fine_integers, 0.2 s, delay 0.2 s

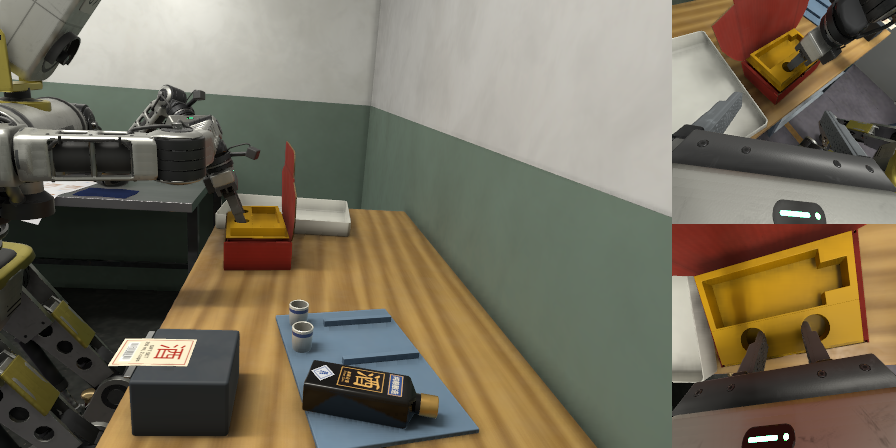R 444 101 90, 38 1 -93, 2 -100 0, 45. L 346 289 202, 46 -63 -62, -81 -59 0, 110. Base. Camera 457 -990 411, 19 94 -29, 98 -17 7
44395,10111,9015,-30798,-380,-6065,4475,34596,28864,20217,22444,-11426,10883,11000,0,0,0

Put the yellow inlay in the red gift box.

44529,10097,5459,-30801,-385,-6078,3486,34591,28866,20219,22442,-11425,10886,11000,10,1,4
